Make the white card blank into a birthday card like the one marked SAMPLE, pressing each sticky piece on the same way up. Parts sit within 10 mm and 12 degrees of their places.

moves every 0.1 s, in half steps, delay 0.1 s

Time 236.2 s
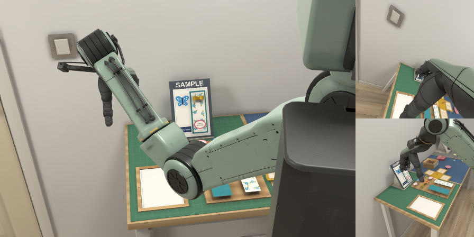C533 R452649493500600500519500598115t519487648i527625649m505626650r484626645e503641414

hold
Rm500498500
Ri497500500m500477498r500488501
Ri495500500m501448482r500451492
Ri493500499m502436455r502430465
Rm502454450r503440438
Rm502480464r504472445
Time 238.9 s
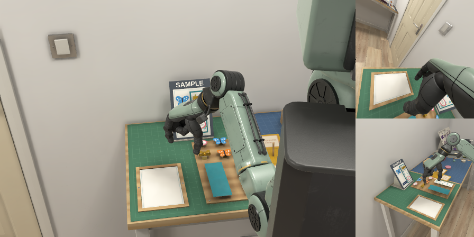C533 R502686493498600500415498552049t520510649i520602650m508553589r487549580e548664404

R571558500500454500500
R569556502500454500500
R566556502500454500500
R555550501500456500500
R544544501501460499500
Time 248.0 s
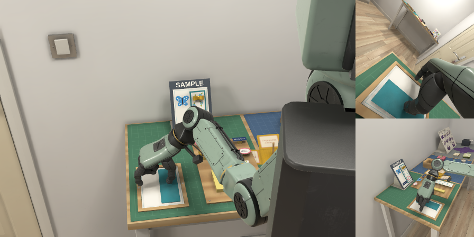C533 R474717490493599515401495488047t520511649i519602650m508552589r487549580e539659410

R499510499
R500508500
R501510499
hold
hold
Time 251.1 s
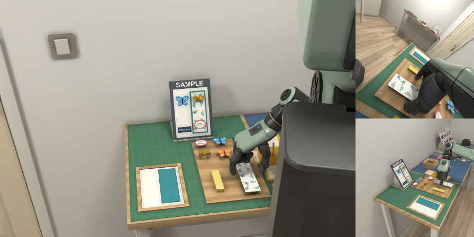C533 R549712496497600500401497489047t520511649i519602650m508552589r487549580e566655420

R500522500t500505500i500495500
R499514501t500505500i500495500
Rr500500499
R500502500t499500500i500499500r500500501
Rt500501500i500498500r500500501
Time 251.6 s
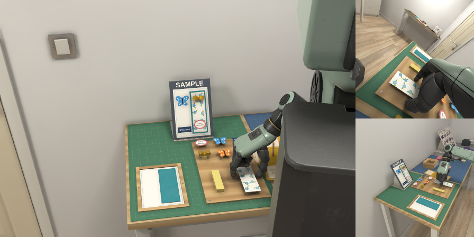C533 R549716496497600500401497489038t520517649i519595650m508552589r487549579e566655420

Rt500505500i501494500m500500499r500500499
Rt500502500i500498500m500500501r500500499
Rt500505500i500496500
R500500500500498500500t500504500i500495500m500500501r500500501
Ri500495500
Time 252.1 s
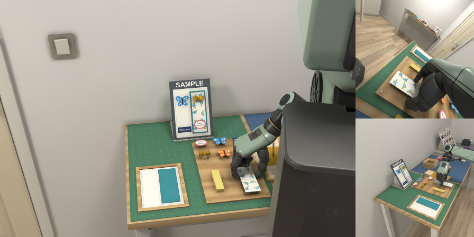C533 R549716496497600500401497488030t519522649i520590650m508552590r487549579e566655420

Rt500504500i500495500
Rt500504500i500501500
Rt501500500i500499500
Rt500503499i500495499m500500499r500500499
Rt501505499i501492499m500499496r500500496
Rt500505499
Rt500505499m500500496r500500496
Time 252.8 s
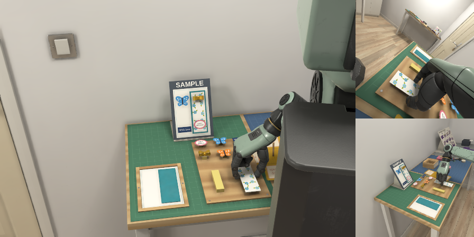C533 R549716496497600500401497488026t519525648i520588650m508552587r487549577e566655421

R500496500i500493499m500500496r500500497
R494486500m500500496r500500497
R485474498499500501500m500500496r500500497
R460472498497500500500t501506499m500500497r500501497
R435476497494500497500
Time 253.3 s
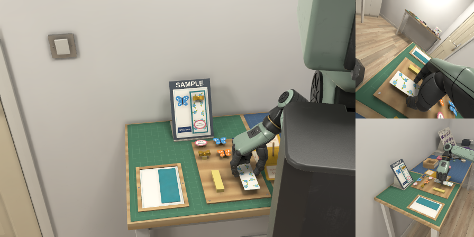C533 R546713496497600499401497488026t519524648i519587650m508552581r487549572e564655420

R415484496494500497500i501494499m500501498r500501498
R404488496494500500500
R400494494494500500500t500506499m500501498r500501498
R401498495496500498500
R401502495496500498500
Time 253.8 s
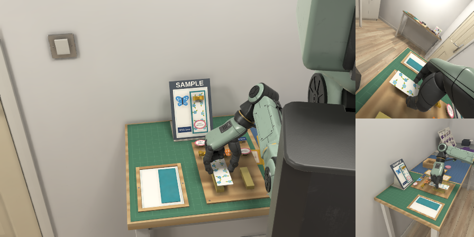C533 R521709495500600494401499488027t520524648i520587650m508553578r487550569e554655421

R401504495496500501500
R404508496496500501500
R410512496497500500500
R421514496497500500500
R435518497497500500500
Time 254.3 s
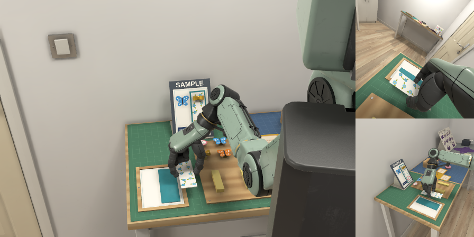C533 R495711493501599489401500488027t519524648i520587650m508553578r487551569e542651425

R456522499497500500500
R475526499
R487520501499500501500
R496512498
R500504500
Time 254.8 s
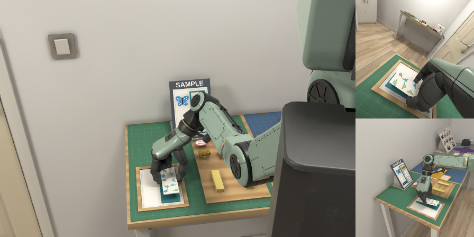C533 R486717493502599486401500487027t519524648i520587650m508553578r487551569e538648428

hold
hold
hold
R500502500t500503500i501497500
Rt501500500i500499500
Rt500499500i500501500
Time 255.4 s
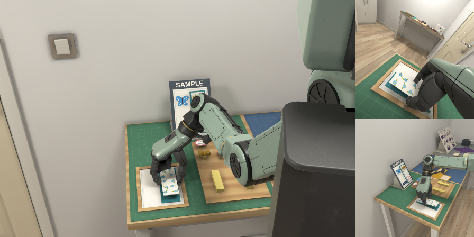C533 R486718493501599487401500488028t519524648i520587650m508553578r487551569e539648428

R500500500
Rt500499500i500501500
Rt500499500i500501500
Rt500496500i500504500
hold
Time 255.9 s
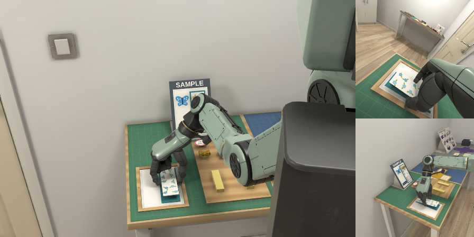C533 R486718493501599487401500488031t520521648i520590650m508553578r487551569e539648428

Rt500498500i500504500m500499505r500499504
Rt500499500m500500507r500499506
Rm500500507r500498508
R497492500500502503500m500500507r500499506
R492484500500502506500m500500505r500499504
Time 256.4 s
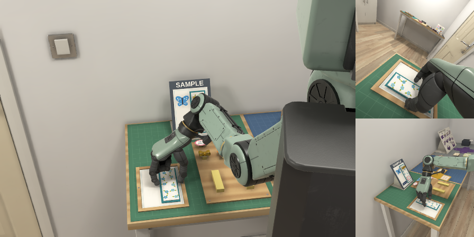C533 R486717493501599487401499488035t520519648i520593650m508552586r487549577e539648428

R478486496500500506500r500500502
R461492492498500504500r500500502
R458498492500500503500
R465504494500500503500
R479508498
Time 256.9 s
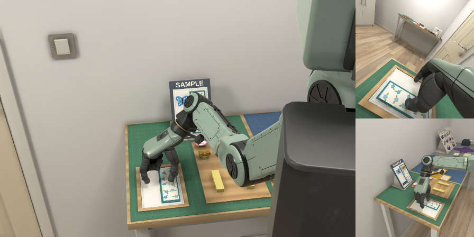C533 R477716491497599486401495488035t520519648i520593650m508552589r487548580e536647428

R493508501
R500510500
R500510500
hold
hold
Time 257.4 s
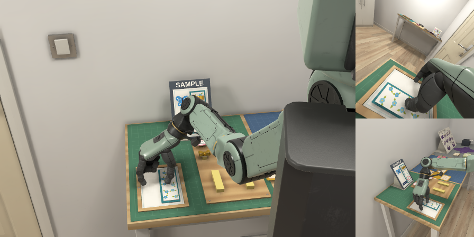C533 R476717492497599486401495489036t520518648i520593650m508552589r487548580e535646429

R503496500500506500500
R510486502500514500500t499500501
R525476510503524500500
R543474518501534499500
R558476525501540499500
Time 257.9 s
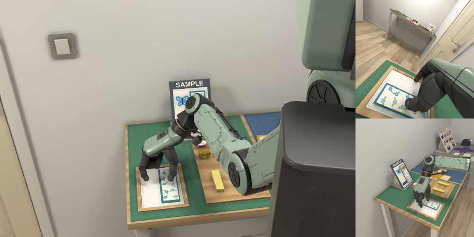C533 R481713494495599488400496506036t519518649i520594650m508552589r487548580e539652422

R569480532503544497500t500500499
R578484538503544497500
R580486538503542497500
R582488539502542496500
R583492538503542494500
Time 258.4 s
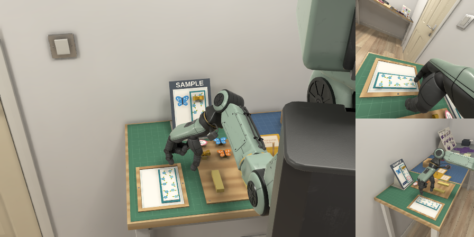C533 R502708504493599492411498546036t519518648i520594650m508552589r487548580e549659414

R583492541504540496500
R585494539503540497500
R583494541503540497500
R583496541503540494500
R583498538503542494500
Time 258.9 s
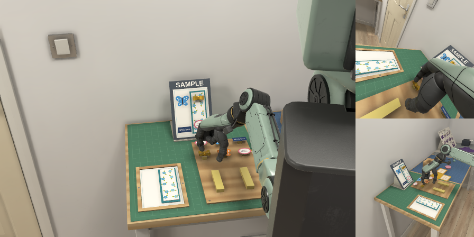C533 R525706515494600497435498576036t519518648i520594650m508552589r487548580e555660411

R582500539503542494500
R578504538504542496500
R573506536504544496500
R561510528503540494500
R547512522503534494500
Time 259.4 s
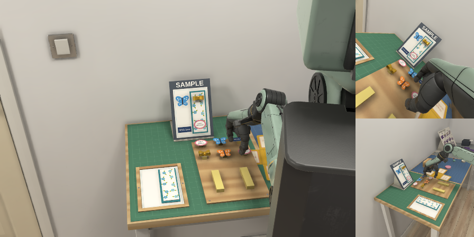C533 R546707525497600502470498596036t519518648i520594650m508552589r487548580e559661411

R530514516503528497500
R519516509503522497500
R508518503500514497500
R501516501500508497500
R500508500
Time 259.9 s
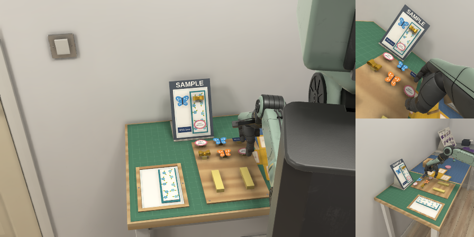C533 R551712527499600503488497599036t519518648i520594650m508552589r487548580e558661410

hold
R500500500
hold
R499502501t500502500i500498500
R499512501t500505500i500495500
R499520501
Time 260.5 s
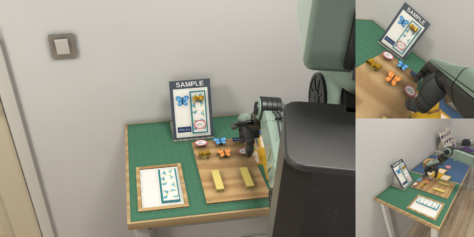C533 R551713528500600503489497599033t519520648i520592650m508552589r487548580e558661410

R500520500t500504500i500495500
R500514500t500503500
Rt500501500r500500499
Rt500505500i500494499m500500497r500500497
R500500500t500501500i500499500m500500501r499500500
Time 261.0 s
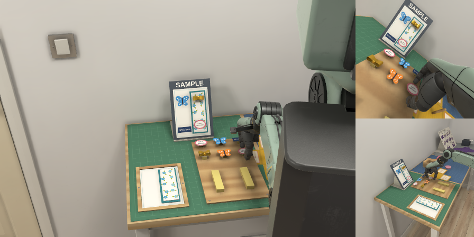C533 R551716528500600503489497599026t520525648i520586650m508552588r487549579e558661410

Rt500502500i500497500m500500501r500500501
Ri500500501
Rt500504500i500496500
R500500500500498500500t500507500i500495500
Rt500504500i501494500
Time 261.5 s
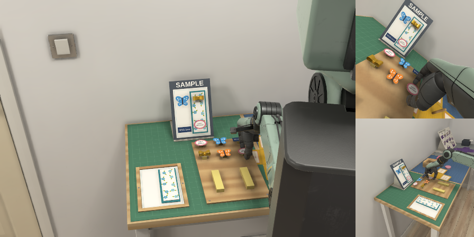C533 R551716528500600503488497599019t520529648i520582650m508552589r487549580e558661410

Rt500503500i501495500
Rt500503500i500499500
hold
Rt500501500i500495499
Rt500504499i501491498m500500497r500500497
Rm500500496r500500496
Rt500506498i501492498
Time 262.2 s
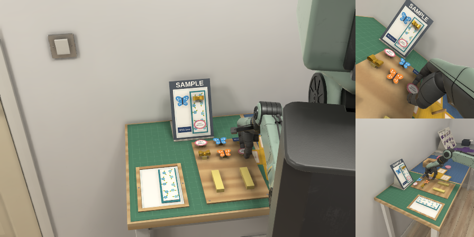C533 R551716528500600503488497599015t520531649i521578650m508552588r487549578e558661410

R499498499t500507499m500500496r500500497
R496486496500500503500i501494499m500500496r500500497
R488476490498500507500m500500496r500500497
R470472476498500513500m500500496r500500497
R448476461496500517500m500500496r500501497
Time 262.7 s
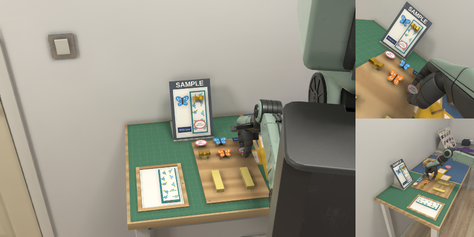C533 R549713526496600503488497599015t519531649i521578650m508553581r487549573e558662408

R433482447495500518500
R422488441496500520500
R421494437496500517500m500501499r500501498
R421496437496498517500
R419498438495498518500
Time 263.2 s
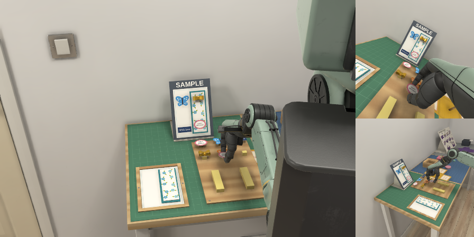C533 R529709511480598500489497599015t519532649i521578650m508553578r487550569e554667395

R419502438495500518500
R419504438496500517500
R419506438496498517500
R422510438495498518500
R426512443496500520500
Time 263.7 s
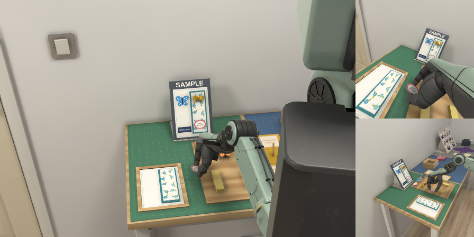C533 R505709493465594497488499599015t519532649i521578650m508554577r487550569e553670382

R437516452498500518500
R450518459498500515500
R465522470497500514500
R477526481497500511500
R490520492
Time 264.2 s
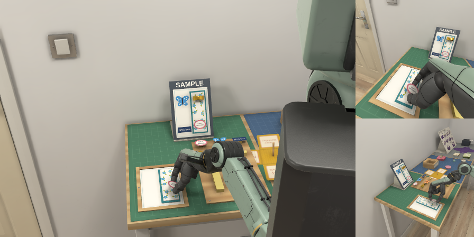C533 R491714482452587494488500599015t519532649i521578650m508554577r487550569e554671374

R497512497500500503500
R500506500t502507498
hold
hold
hold
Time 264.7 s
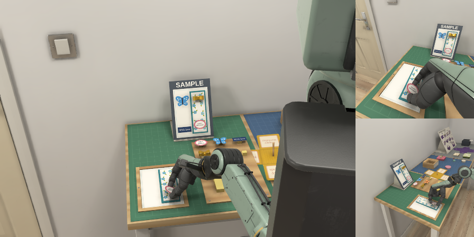C533 R490717481450586494489500599015t520532648i521578650m508554577r487550569e554671374

R500502500t500504499i501495499
Rt500501500i500498500
Rt500499500i500501500
hold
Rt500499500i500501500
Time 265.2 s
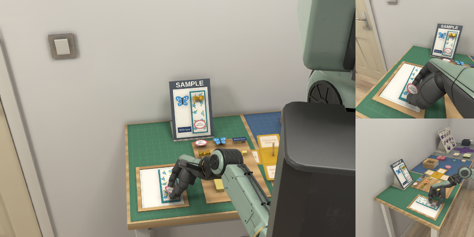C533 R490717481450586494489500599017t520530648i521579651m508554577r487550569e554671374

Ri500501500
Rt500497500i499503500
Rt500494500i499508499m500499504r500499503
Rt500491500i499510499m500499507r500499506
Rt499494500m500500507r500498507
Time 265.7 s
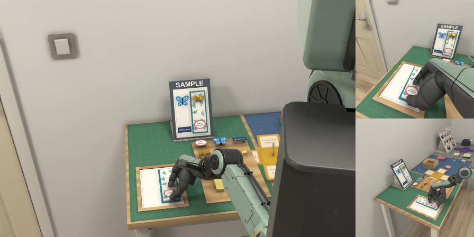C533 R490717481450586494489500599026t520525648i520587650m508552581r487549572e554671374

Rm500500507r500499507
Rm500500505
R500494503503500500500r500500503
R500486508504502502500t500501500m500500502
R495486521504502502500t500501500
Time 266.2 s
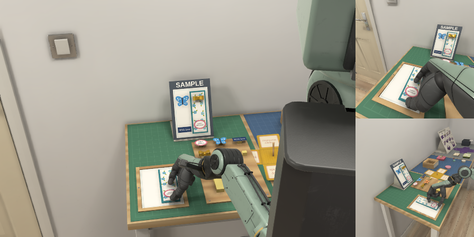C533 R490716482450586496489498599031t519521648i520591650m508552589r487548579e554671374

R493492534506502500500
R493500536
R493504531
R495506518500502500500
R498508507
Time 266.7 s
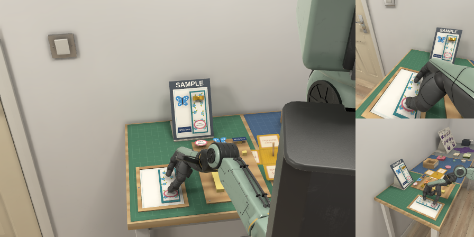C533 R488715490450586498490496599030t520522648i520591650m508552589r487548579e552670380

R500510500
R501510499
hold
hold
hold
R501494504502500496500t498499500
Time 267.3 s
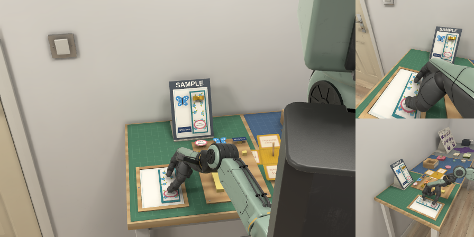C533 R488716491449586498491496599030t521522648i520591650m508552589r487548579e552670381

R508480512502500493500t497499500
R523468531503500489500t498499500
R540466550504500483500t500500501
R553470568502500479500t501500500
R560476578502500479500
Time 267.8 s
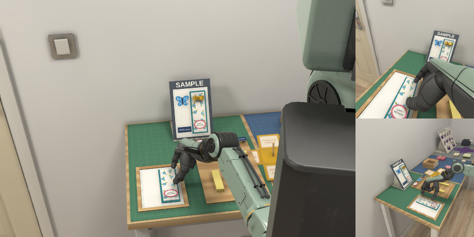C533 R495710499459591500490495599031t519522649i520591650m508552589r487548579e550669389

R563482581502500479500
R563486581501500480500
R564488579502500482500
R564490579504500480500
R564496579504500480500
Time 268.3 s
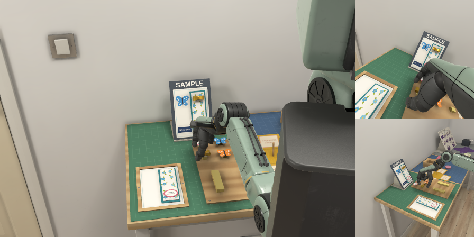C533 R513706521476597501489496599031t519522648i520591650m508552589r487548579e550662409

R561498579504500480500
R555504572504500480500
R547508560504502480500
R533516543504502483500
R521520529503500486500
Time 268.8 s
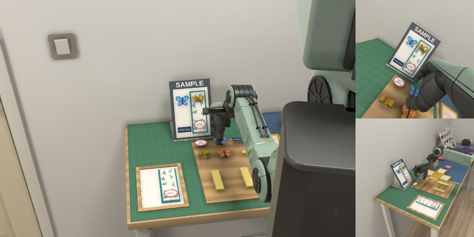C533 R529708540494600503488496599031t519522648i520591650m508552589r487548579e550652424

R511520515
R504516504502500496500
hold
hold
hold
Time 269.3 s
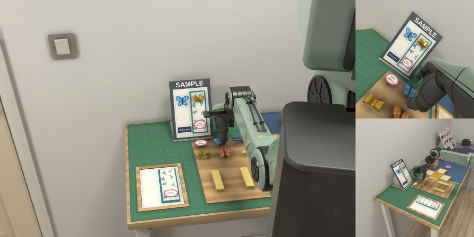C533 R532712543499600504488496599031t519522648i520591650m508552589r487548579e550651426

hold
R499514501t500503500i500497500
R499526501t500504500i500496500
R500522500t500504500
R500514500t500501500i500499500
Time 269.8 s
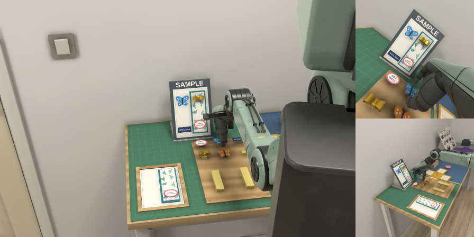C533 R532715543499600504488496599027t520525648i520588650m508552589r487548579e550651427

Rt500504500i500496500m500500498r500500499
Rt500501500i500498500m499500500r500500501
Rt500502500i500498500r499500500
Rt500506499i500495499m500500498r500501497
Rt500501500i500499500m500500501r500501500
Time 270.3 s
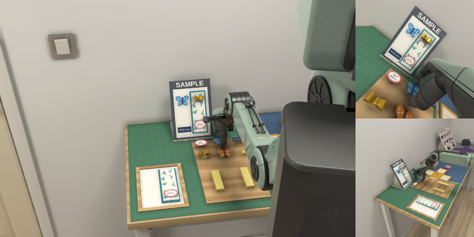C533 R532716543499600504488496599021t520528648i520584650m508552588r486549579e550651427

R500502500i500501500r500500501
Rt500501501i500499501
Rt500505500i501494500
Rt500509500i501490500
Rt500505500i500495500
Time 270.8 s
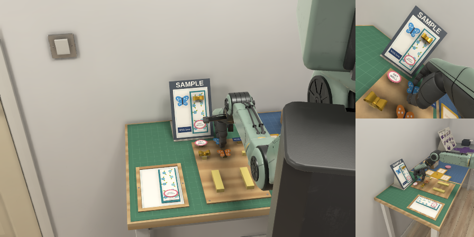C533 R532717543499600504488496599014t520533649i521579650m508552590r486549579e550651427

Rt500499500i500496500
Rt500502499i500499499
Rt500507498i501495498m500500497r500500498
Ri500496499m500500496r500500496
Rt500504499i500498500
R500496500m500500496r500500497
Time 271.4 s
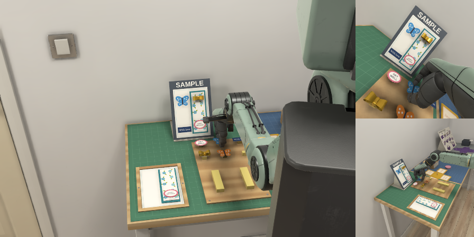C533 R532716543499600504488496599011t519534648i521577650m508552587r486549577e550651427

R499484499r500501497
R495472494500500503500m500500497
R478462482498500510500
R458458468497500514500
R437468455495498518500
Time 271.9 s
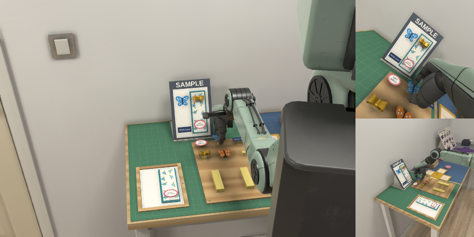C533 R528709541494600504488496599012t519534648i521577650m508552583r486550573e550653423

R425484447495498518500
R421494442495500518500i500496499
R418500442495500518500t501504500i501495499m500500499r500500499
R419504444496498517500m500501498r500500498
R421508442496498517500t501506499i501494499m500501497r500501498
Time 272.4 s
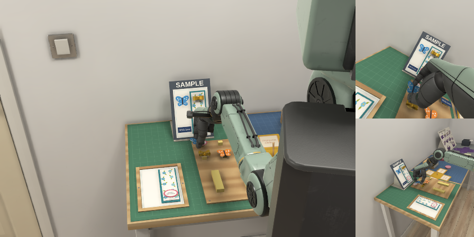C533 R506706526478598500488497599012t520534649i521577650m508552582r486550573e546660412

R421512442495498515500t500507499r500501498
R419516444495498515500m500500498r500501498
R423520445495500518500
R427522447495500518500
R437522455496498517500
